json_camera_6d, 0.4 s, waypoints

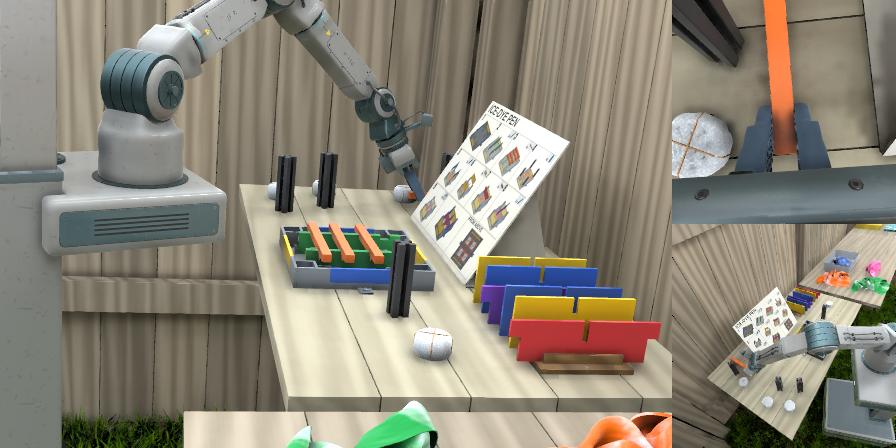R 184 -68 2113, 44 84 32, 14 29 -95, 15. Base. Camera 544, 8 -96 -28
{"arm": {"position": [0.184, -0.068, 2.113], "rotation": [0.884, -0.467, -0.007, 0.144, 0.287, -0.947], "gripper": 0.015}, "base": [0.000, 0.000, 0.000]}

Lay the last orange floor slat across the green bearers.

{"arm": {"position": [0.196, -0.206, 2.074], "rotation": [0.884, -0.467, -0.007, 0.144, 0.286, -0.947], "gripper": 0.000}, "base": [0.000, 0.000, 0.000]}
